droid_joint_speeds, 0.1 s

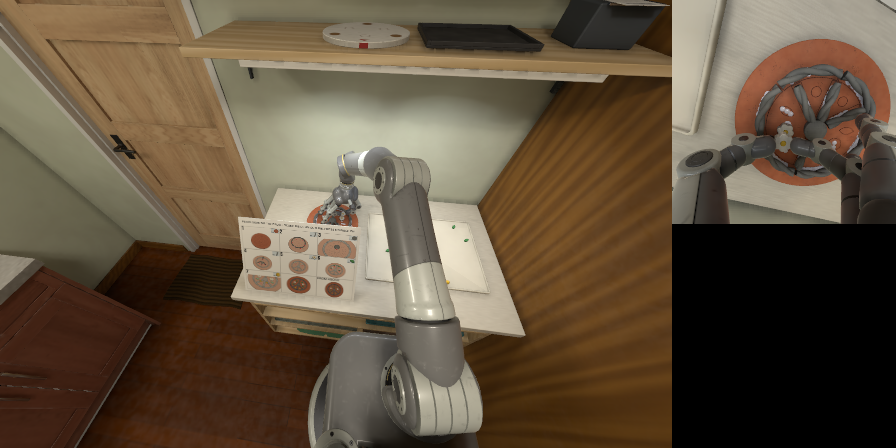R joints -9 61 12 66 -26 64 -106, 725 201 908, -2 6 -100, -31 95 6, 16, tips 0 -22 158, 30 100 174, 0 18 161, -30 100 174. Torso joints 838. Base. Camera 16 164 1702, 63 6 -77, 10 -100 0

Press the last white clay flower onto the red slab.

[-0.34, 0.19, 0.05, -0.38, -0.21, 0.23, -0.24, 0.99, 0.000, 0.000, 0.000, 0.000, 0.000, 0.000, 0.000, 0.000, 0.000, 0.000, 0.000, 0.000, 0.000, 0.000, 0.000, 0.00]
